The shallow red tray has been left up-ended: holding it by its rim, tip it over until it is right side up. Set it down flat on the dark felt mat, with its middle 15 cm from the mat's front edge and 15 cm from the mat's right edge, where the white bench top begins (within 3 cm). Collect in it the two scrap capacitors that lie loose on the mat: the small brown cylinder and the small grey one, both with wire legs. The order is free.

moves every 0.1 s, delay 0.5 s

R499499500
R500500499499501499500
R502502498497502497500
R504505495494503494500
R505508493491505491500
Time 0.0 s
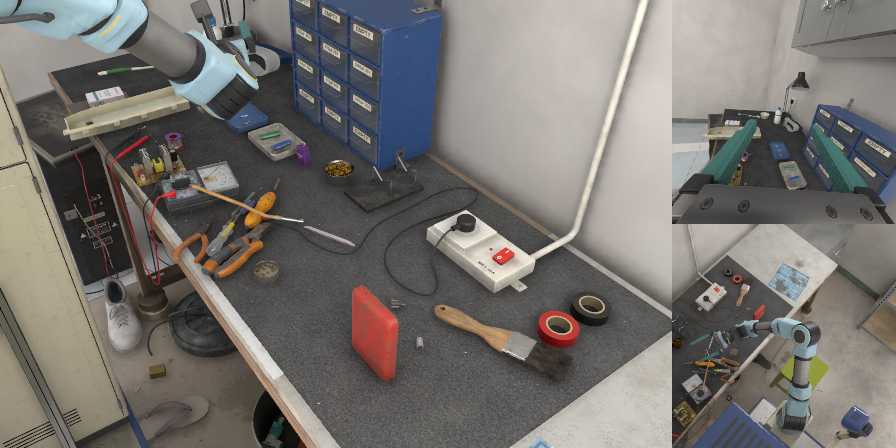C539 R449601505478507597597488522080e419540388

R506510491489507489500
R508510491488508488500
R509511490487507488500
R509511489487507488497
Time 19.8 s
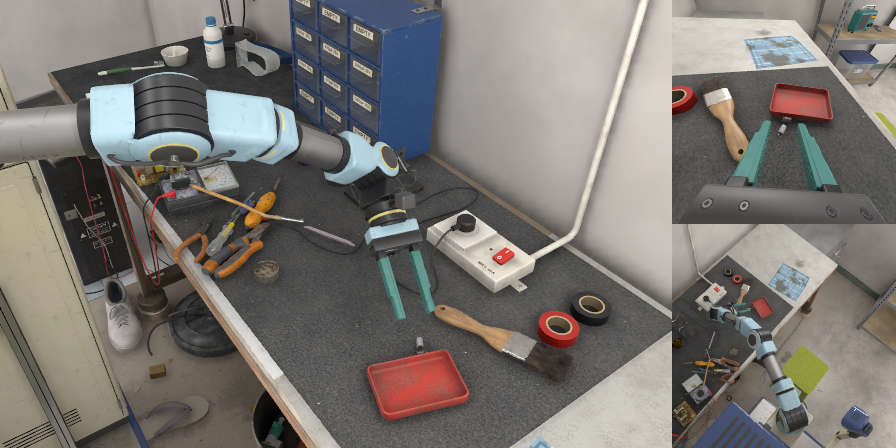C539 R530682417525558423405500470038e447601426

R503516489
R503516490
R502513492
R501509495
R501505497
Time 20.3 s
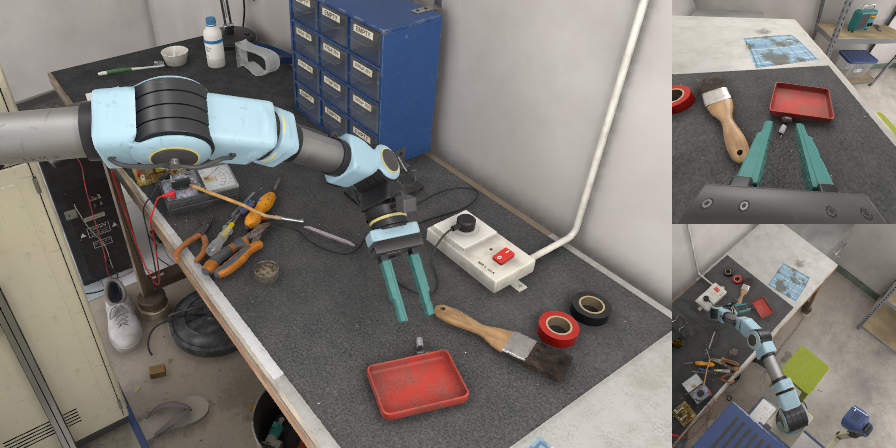C539 R531684416525558423405500470032e447604425

hold
hold
R499499500500500500476
hold
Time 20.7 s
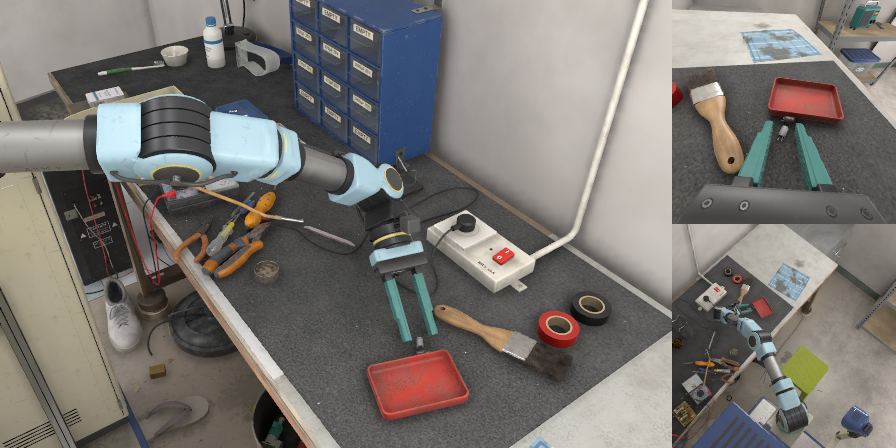C539 R532691412525558422405500470032e447609425

hold
hold
hold
hold
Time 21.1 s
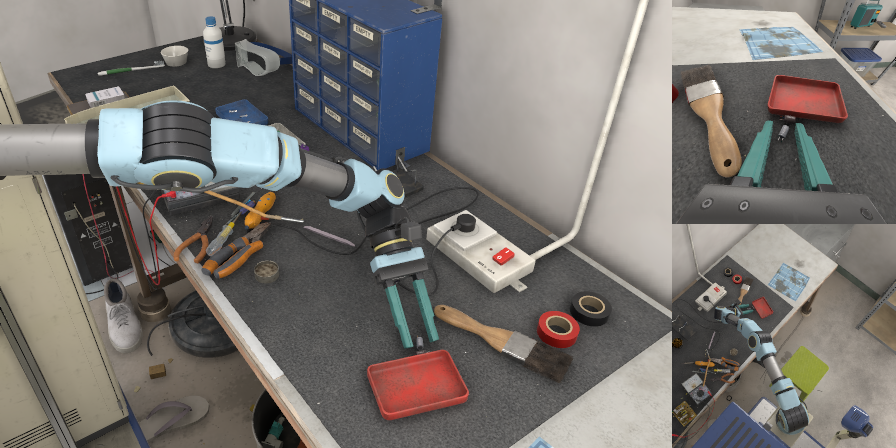C539 R532692411525558423405500470032e447610425

hold
R500499499500500500497
R500499499500500500506
R499499500
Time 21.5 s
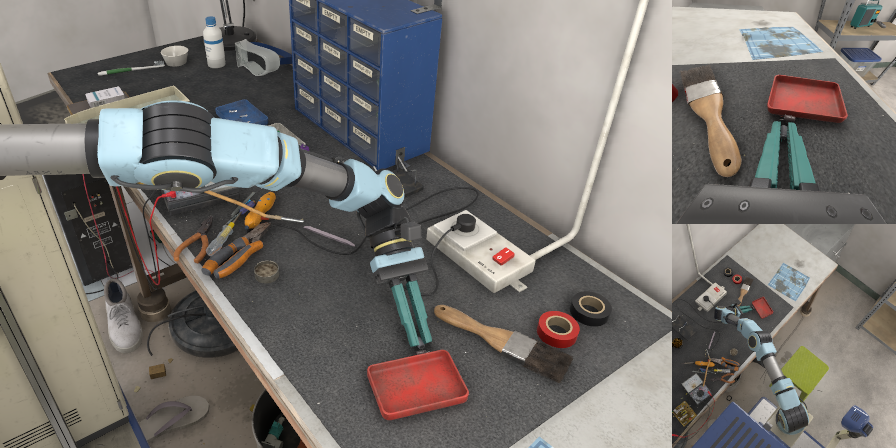C539 R532692411525558422405500470009e447610425

hold
hold
hold
R500494499
R500489498
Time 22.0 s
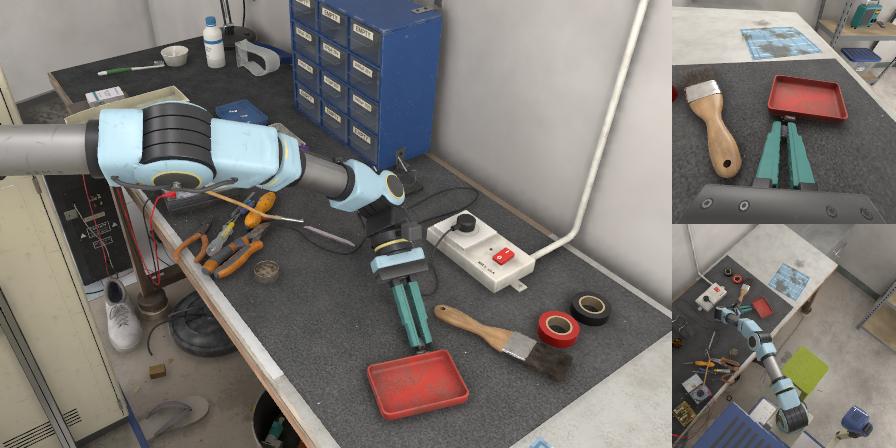C539 R532692411525558422405500470009e447610425

R500481496500501500500
R500475493
R502479480500502500500
R504488467500503500500
R504501463500503500500
